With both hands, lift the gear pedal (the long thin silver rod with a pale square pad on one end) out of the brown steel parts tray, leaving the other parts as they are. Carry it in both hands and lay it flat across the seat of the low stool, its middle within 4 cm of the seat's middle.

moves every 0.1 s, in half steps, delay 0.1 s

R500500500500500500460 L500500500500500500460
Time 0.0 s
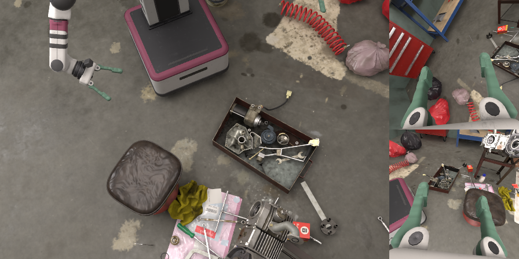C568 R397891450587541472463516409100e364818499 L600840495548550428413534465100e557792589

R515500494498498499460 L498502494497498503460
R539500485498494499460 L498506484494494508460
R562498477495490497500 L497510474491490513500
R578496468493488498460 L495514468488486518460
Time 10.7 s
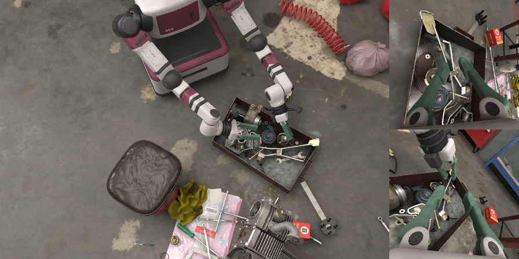C568 R533973428594535497511462408040e445934477 L570992428532565431485432428021e537944524

R500538500e501542502 L500540500e501542502
R500534500e499544504 L500534500e501542504
R500524500e500542506 L500524500e503536503
R500512500e499524504 L500510500e501520502
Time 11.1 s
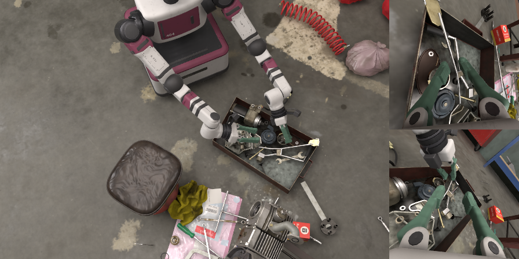C568 R533981428594535497511462408040e445944477 L570999428532565431485432428021e537953524

R500504500
hold
L500502500
hold
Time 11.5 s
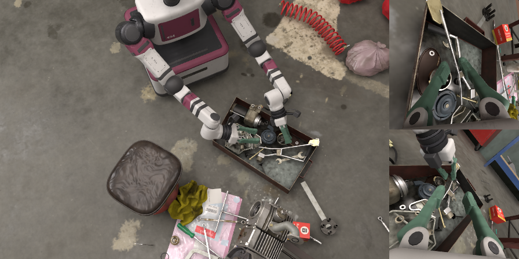C568 R533982428594535497511462408040e445947477 L570999429533565431485432428021e537956524

L500500500500500500495
L502504493
L505512486499498498500
L505518482499496498500
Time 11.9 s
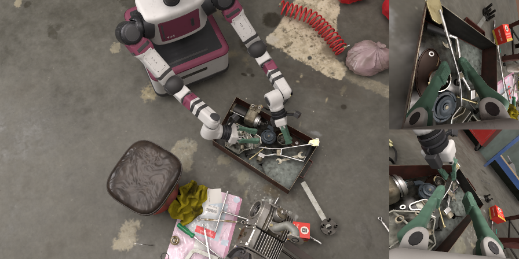C568 R533983428594535497511462408040e445947477 L570999427533565431485432428017e537955523

L505516482499496496500
L504514484
L505514486499498498500
L505512486501496498500
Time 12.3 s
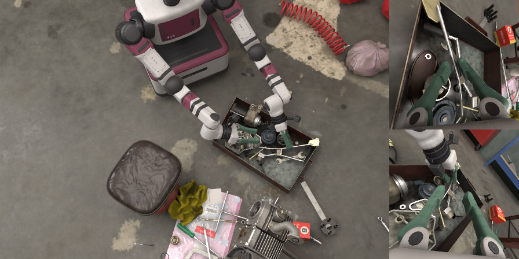C568 R533983428594535497511462408040e445947477 L572999424536564432485432428016e536951517

L503510489501496496500
L502506493
L501504496499498498500
L501502498
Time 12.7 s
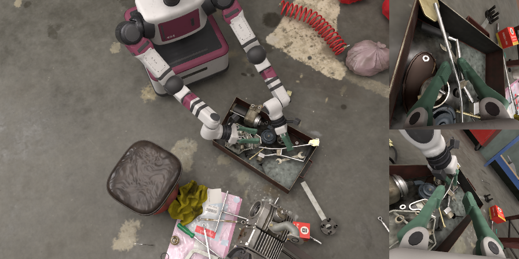C568 R533983428594535497511462408040e445947477 L572999422539563433485432428016e535947511

hold
hold
hold
L500500500500500500484
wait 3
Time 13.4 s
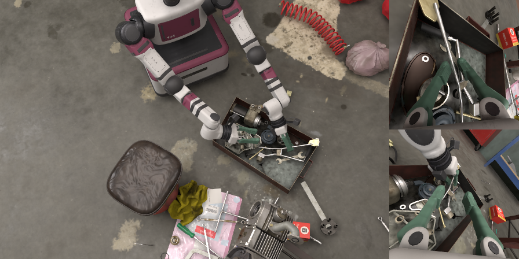C568 R533983428594535497511462408040e445947477 L572999421539563433485432428016e535945510

hold
hold
hold
hold
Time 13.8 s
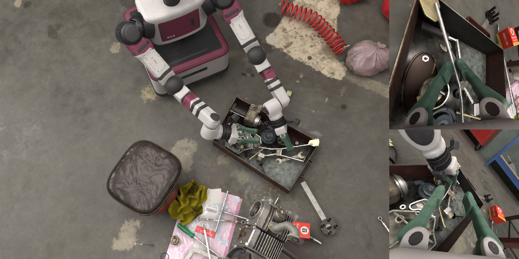C568 R533983428594535497511462408040e445947477 L572999421539563433485432428006e535945510

hold
hold
L501496502501498504500
L499492502502498508500
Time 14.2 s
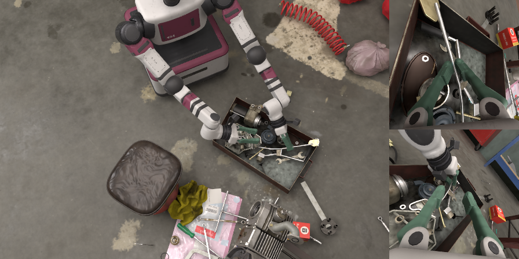C568 R533983428594535497511462408040e445947477 L572999421539563433486432428006e535945510

L496488501501498512500
L492484500500498516500
L490482503501498518500
L491480505503496518500
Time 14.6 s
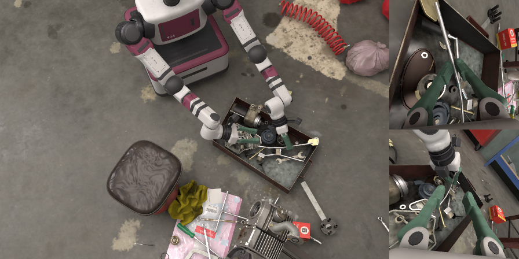C568 R533983428594535497511462408040e445947477 L571999422533568434494432427006e536947512

L489480507503496518500
L487478506501494518500
L487480506500492516500
L488480508500492516500
